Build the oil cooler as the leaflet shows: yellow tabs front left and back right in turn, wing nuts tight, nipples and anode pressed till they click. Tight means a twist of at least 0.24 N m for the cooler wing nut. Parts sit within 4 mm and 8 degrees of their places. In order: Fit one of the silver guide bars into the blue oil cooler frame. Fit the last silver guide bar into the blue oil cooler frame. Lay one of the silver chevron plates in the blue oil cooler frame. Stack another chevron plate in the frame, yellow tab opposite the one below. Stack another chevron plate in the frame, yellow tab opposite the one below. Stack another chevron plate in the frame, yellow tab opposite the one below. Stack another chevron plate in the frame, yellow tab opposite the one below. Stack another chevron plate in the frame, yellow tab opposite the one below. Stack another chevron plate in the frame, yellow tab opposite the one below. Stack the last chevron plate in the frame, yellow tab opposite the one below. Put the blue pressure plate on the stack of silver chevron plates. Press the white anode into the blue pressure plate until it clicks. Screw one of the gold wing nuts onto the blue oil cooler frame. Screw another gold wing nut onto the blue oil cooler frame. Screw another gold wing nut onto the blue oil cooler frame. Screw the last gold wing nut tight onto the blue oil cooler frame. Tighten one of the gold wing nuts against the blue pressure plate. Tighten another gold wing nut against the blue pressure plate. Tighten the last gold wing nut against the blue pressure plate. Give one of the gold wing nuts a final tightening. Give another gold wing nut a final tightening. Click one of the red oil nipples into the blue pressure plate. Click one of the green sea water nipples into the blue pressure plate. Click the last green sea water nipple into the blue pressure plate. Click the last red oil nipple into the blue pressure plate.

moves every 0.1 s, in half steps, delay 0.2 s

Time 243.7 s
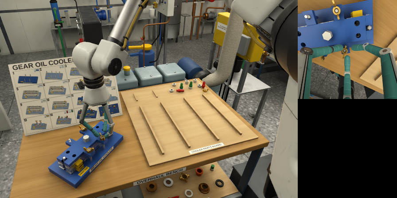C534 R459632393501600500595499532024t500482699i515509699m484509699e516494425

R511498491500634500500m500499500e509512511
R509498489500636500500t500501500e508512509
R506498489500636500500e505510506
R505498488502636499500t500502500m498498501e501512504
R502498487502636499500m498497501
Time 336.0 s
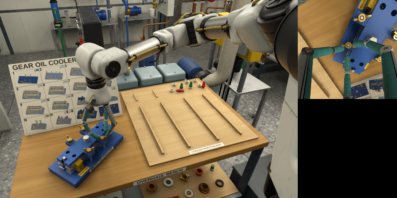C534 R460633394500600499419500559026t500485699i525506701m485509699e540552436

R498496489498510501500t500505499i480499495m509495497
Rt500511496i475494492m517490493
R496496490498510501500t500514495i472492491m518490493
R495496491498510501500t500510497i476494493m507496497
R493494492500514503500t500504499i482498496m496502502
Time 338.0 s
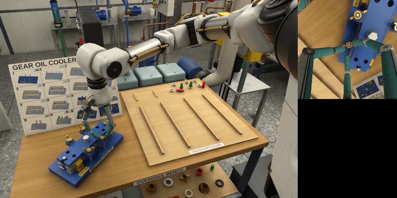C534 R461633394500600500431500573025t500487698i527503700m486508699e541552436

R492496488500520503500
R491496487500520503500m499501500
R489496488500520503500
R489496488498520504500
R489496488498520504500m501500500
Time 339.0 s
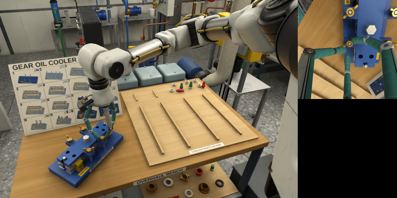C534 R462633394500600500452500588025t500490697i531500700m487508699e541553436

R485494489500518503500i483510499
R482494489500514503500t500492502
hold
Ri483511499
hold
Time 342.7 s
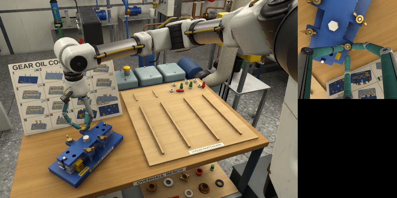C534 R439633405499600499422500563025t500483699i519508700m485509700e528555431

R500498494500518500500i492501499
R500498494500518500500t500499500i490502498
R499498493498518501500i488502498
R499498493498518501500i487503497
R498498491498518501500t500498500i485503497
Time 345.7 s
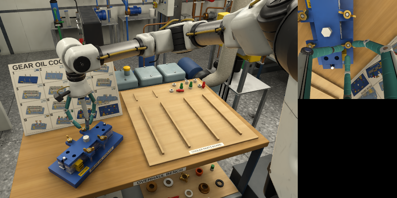C534 R441633406499600500454500589027t500483699i524505700m485509700e529556431

R495496491498512501500i449507482
Rt500488503i448506482
R495496491501510502500
R495496491500512503500t500487503i447506481
R500498497500498500500i448506481
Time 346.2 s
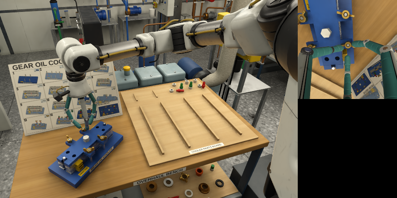C534 R441633405499600499458500591026t500483699i523505700m485509700e529556431

R500498497
Ri448506481
hold
hold
R500498497500474500500t500485502i450507482m497501500
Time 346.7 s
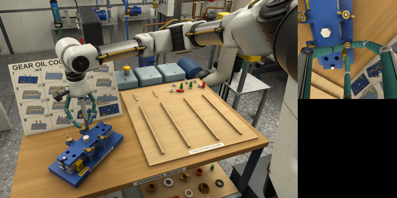C534 R440633406500600499456500590026t500482700i522505700m485509700e529556431

R496498498500442500500t500484502
R494494500500418500500i451508482m498501500
R497488503500416500500
R505476509501442502500i459505483
R518464527t500506499i466503484
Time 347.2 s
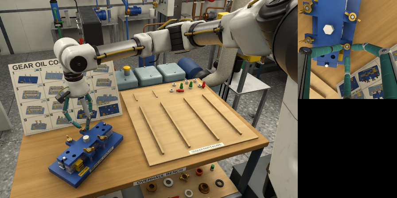C534 R439633405500600499437500577026t500480699i516508700m482510700e528556430

R549468547503498500500t500512498i471502486
R575484554500506500500t500511498i520499508
R599494570500510500500t500506499i533497513
R615496580500512500500i532497512
R624496586500512500500i519495505
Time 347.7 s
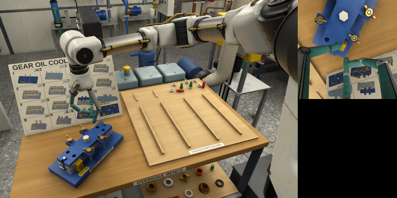C534 R445629411499600499416500555035t500477700i482519687m479510700e535551435

R626496586499514498500i509495502
R626496589499514498500
R626496589499516498500
R628496587502516499500
R626496589502516499500
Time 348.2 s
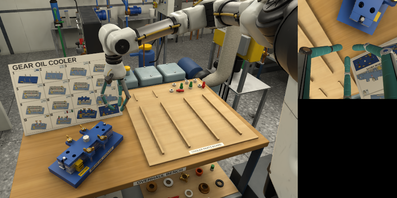C534 R472629430499600499422500563028t500480699i517511700m482511700e561536444

R626496589500516500500e584406490
R628498590500516500500
R628496590500516500500
R629496589502518499500
R628496590500518500500
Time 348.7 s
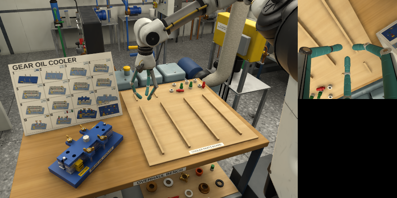C534 R497629449499600499430500571028t500480699i517510700m482511700e582513443

R628498590500518500500
R628496590500516500500
R626496589502516499500e534478484
R626496589502516499500
R626498589502516499500
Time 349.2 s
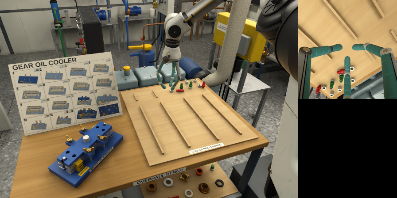C534 R528629472499600499441500581028t500480699i517510700m482511700e594498438

R628498590502514499500
R626498589502514499500
R625500587502514499500
R622504584502514499500
R605518573500512500500
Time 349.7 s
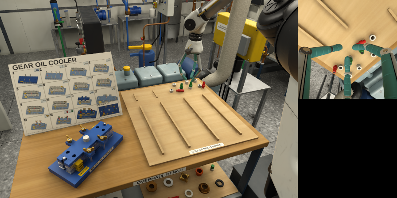C534 R554629491499600500450500586028t500480699i517510700m482511700e600496435

R583534558500508500500
R549544534
R523544514502502499500
R506528500
hold
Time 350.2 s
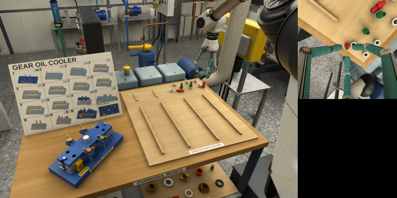C534 R578634509499600499458500591028t500480699i517510700m482511700e600504437

hold
hold
hold
hold
R496496495
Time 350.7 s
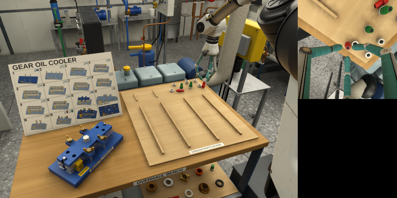C534 R579638509499600500458500591028t500480699i517510700m482511700e599506438

hold
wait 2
R500514494500498497500
R500530494500496497500
R499540496
R497538497
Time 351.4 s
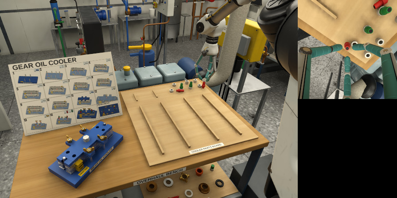C534 R579639509500600500458500591028t500480699i517510700m482511700e598507438

R499524496
hold
hold
hold
Rt500505500i496497500m505497500
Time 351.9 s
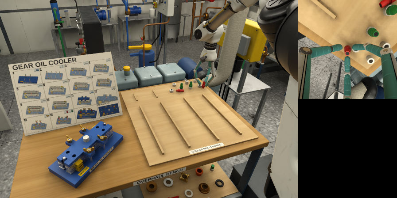C534 R579646509500600500457500590028t500480699i517510700m482511700e595511440

hold
Rt500505500i495497500m505497500
Rt500505500i495497500m505497500
Rt500505500i495497500m505497500
Rt500505500i495497500m505497500
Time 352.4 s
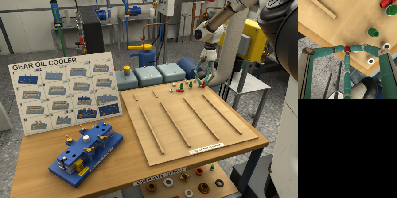C534 R579646509500600500456500590017t500485699i513507700m487507700e595511440

Rt500501500i499499499m502499499
Rt500504498i493496497m507496497
Rt500508497i488493495m512493495
hold
R499486496t500508497
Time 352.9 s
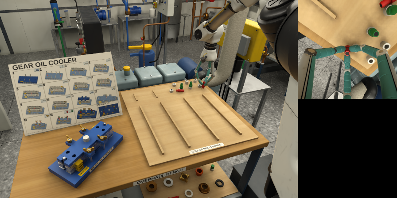C534 R579646509500600500457500590010t500489699i510505700m490505700e595511440

R499468496i490494496
R499440496
R498414491
R486394481
R470380463
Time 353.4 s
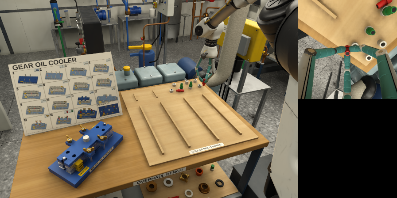C534 R578640509501600500456500590009t500489699i509505699m490505700e597508439

R443394441
R419426417500498500500
R401462400
R392486393e490476495
R388496391e484490503
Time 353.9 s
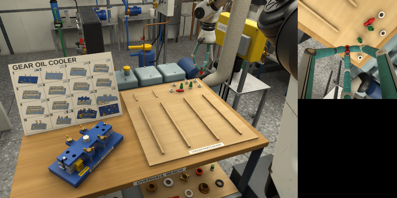C534 R568619498501600501456500590009t500489699i509505699m490505700e604492432

R388498391
R389498390
R389498390
R391498388
R392498390
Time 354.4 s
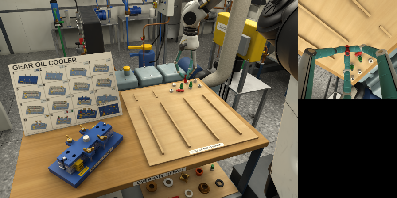C534 R543618474501600501456500590009t500489699i509505699m490505700e601486431

R389498390
R391498391
R389498390
R392498390e452578537
R392498390
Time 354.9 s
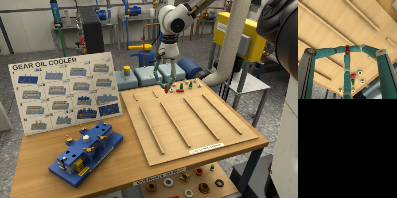C534 R521618452501600501456500590009t500489699i509505699m490505700e593491436

R389498390
R389498390
R391498388
R392498390
R392498390
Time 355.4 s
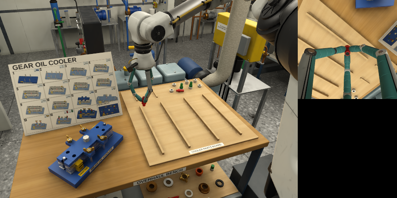C534 R493618425501600500456500590009t500489699i509505699m490505700e579512444

R392498390t500507498m512495495
R392498390
R392496390e370606452
R392496390
R392498390
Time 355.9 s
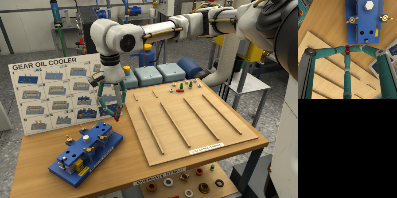C534 R469618401501600500456501590009t500489699i510505699m491505699e554546441

R393500391
R402506397
R415512410
R438522432
R466532461
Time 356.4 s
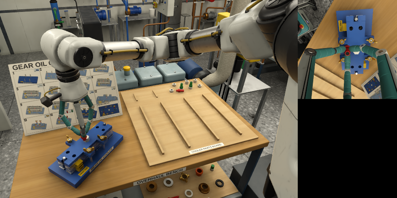C534 R445619378501600500456501590009t500489699i510505699m491505699e524562425

R488532484500500503500
R500520497
hold
Ri489495496m511494496
hold
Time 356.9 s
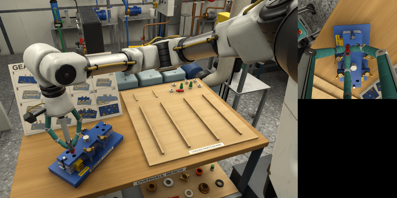C534 R438625371501600500456500590009t500489699i510505699m491505699e515567417

hold
hold
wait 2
R504496499
hold
hold
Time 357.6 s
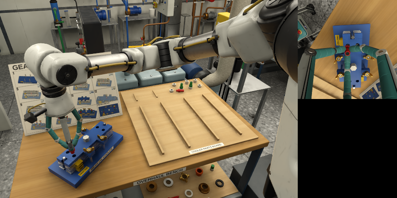C534 R438625371500600500456500590009t500489699i509505699m491505700e516567417

R502498499
hold
Rt500508498i487493495m513493495
R500502497503500500500t500509497i486492494m514492494
R502506499t500510497
R502510499503500500500
R502510499503500500500m515492494
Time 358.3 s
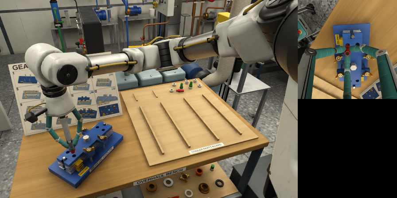C534 R438625371500600500456500590008t500489699i509505699m491505700e516567417

R503512497
R503512497
R503510497
R502508499
R502508496
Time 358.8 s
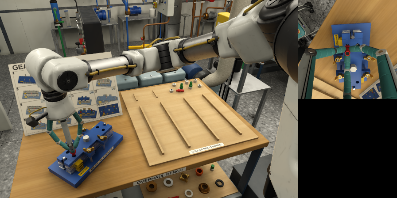C534 R438628372500600502456498590008t500490699i509505699m491505700e516568417

R502508496
R502506496
R502506499
R502506499
R502508499
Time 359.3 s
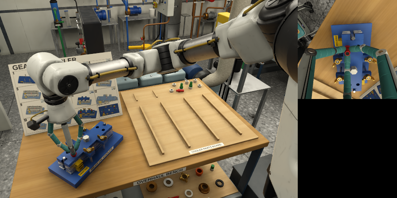C534 R438630372500600502456498590008t500490699i509505699m491505700e516569416

hold
hold
R503506497
R503512497
R503518497
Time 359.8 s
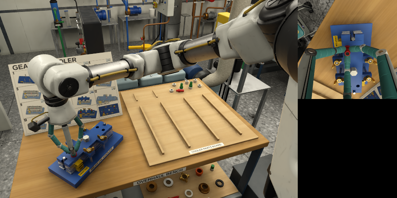C534 R438632372500600502456498590008t500490699i509505699m491505700e517570416

R503522497
R503528497
R503532497
hold
hold
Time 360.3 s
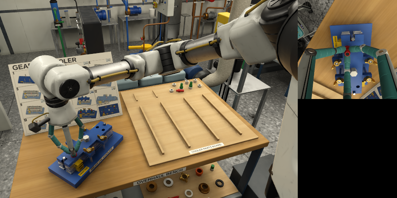C534 R438633372499600502456498590008t500490699i509505698m491505699e517570416

R503520497
R503510497e502494506
R503500497
R503490497
R504490499
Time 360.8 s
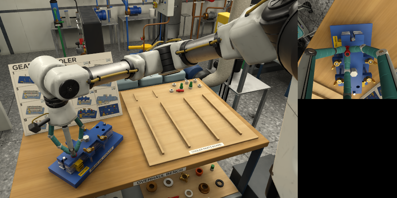C534 R438633372500600502456498590008t500490699i509505698m491505699e517570416

hold
hold
R503492497t500508497i489494496m511494496
Rt500503499i496498499m504498499
R503490497t500499500i501500500m499500500
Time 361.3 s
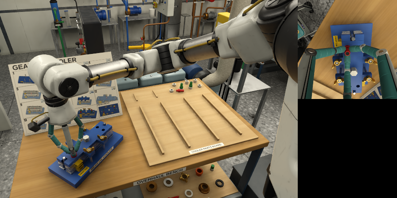C534 R438632372500600502456498590008t500489699i509505699m491505700e517569417

R503486497t500499500i501501500m499501500
R502472499t500498500i501501499m499501499
R505460503t500498500i501501500m498501500
R525464526t500495500i504502500m495503500
R550476554t500493500i506503500m493504500
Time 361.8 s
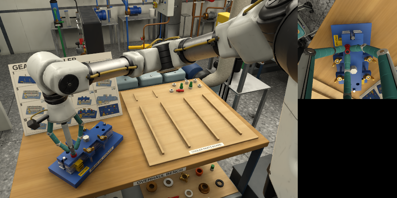C534 R438629372500600502456498590013t500487699i511507699m489506700e516568417

R577490587i505503500
R592496608
R599498615
R600496617
R600496617499500498500
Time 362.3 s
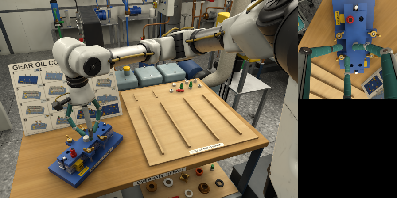C534 R452626388500600502456498590028t500480699i517510699m482510700e530563428

R600496617
R600496617
R600496617
R600496617500500500500
R600496617
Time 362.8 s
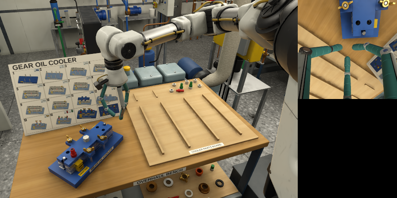C534 R474625415500600501456499590028t500480699i517510699m482510700e558544442

R602496618
R602496618e567384489
R602496618
R600498617
R602498618
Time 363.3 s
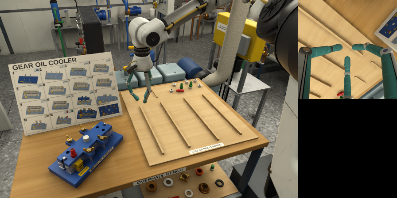C534 R496625442500600501456499590028t500480699i517510699m482510700e578513444

R602496618500500500500
R602496618
R602496618
R600496617500500500500
R600498617
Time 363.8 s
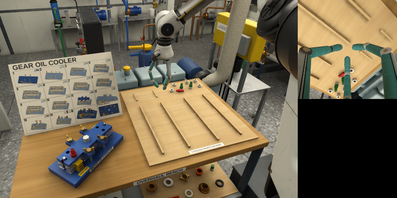C534 R519625470500600501456499590028t500480699i517510699m482510700e587498439

R599504615
R596512612
R580532594
R561548569
R536556538
